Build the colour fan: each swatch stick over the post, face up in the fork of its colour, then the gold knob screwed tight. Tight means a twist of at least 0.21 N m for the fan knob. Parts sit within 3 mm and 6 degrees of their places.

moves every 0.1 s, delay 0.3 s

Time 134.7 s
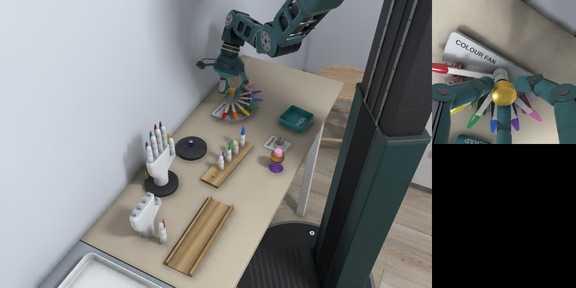C544 R507732558507599512550486585033t500476653i522512653m478512653e537652509

R501500500500488500500
R501500500500475500500
R501500500500462500500
R501500500500453500500
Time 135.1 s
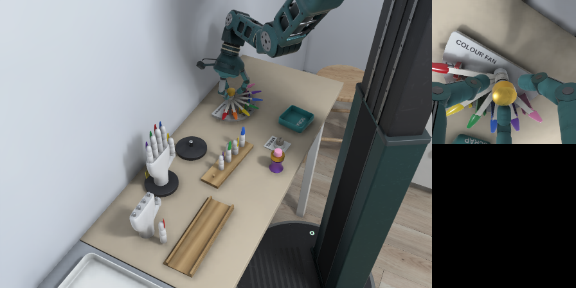C544 R507732558507599512549486586041t500471653i525514653m475514653e537652509

R501500499500449500500
R501499500500448500500
R501499500500448500500
R501500500500448499500
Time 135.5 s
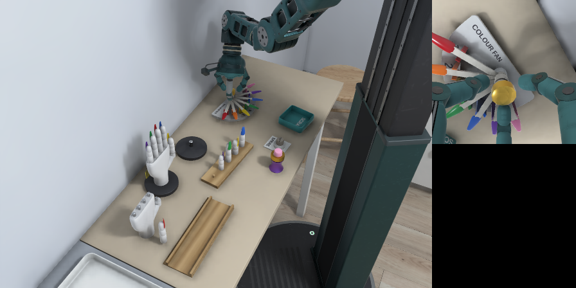C544 R507732558500599514504486599041t500471653i525514653m475514653e534649511

R500500500500448499500
R500500500500448500500
R500500501500448500500
R500500500500448500500
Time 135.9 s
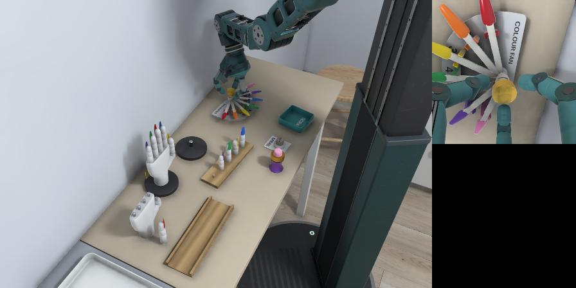C544 R508732558491599511437485576041t500471653i525514653m475514653e531648511

R500500501500448500500
R500500500501448500500
R500500501501448500500
R499500500501448500500
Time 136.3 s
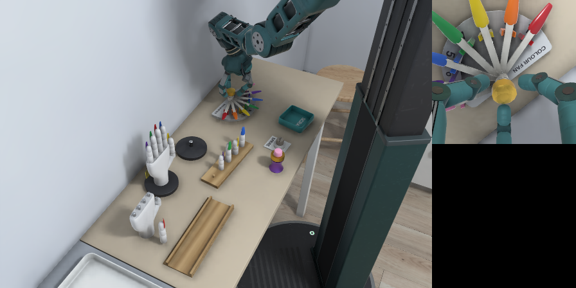C544 R508732559486599502402485514041t500471653i525514653m475514653e531651506

R499500501500449500500
R499500500500449499500
R500500500501448500500
R500500500501449500500
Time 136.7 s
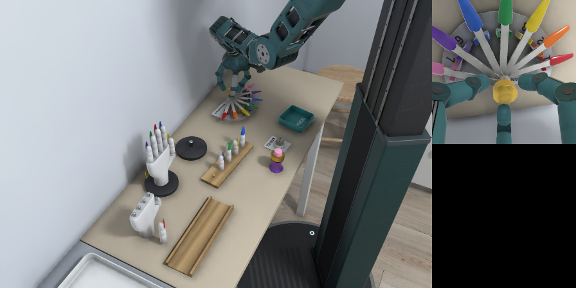C544 R507732559488599492418485445041t500471653i525514653m475514653e534656500

R500500500501457500500
R499500500500468500500t500503500i497498500m503498500
R500500500500482500500t500506500i495497500m505497500
hold
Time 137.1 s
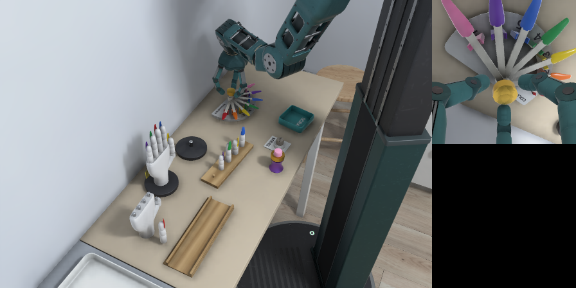C544 R507732559496599486475486404041t500471653i525514653m475514653e538659494

Rt500506500i495497500m505497500
Rt500506500i495497500m505497500
Rt500506500i499500500m505497500
Rt500501500i498499499m502499499
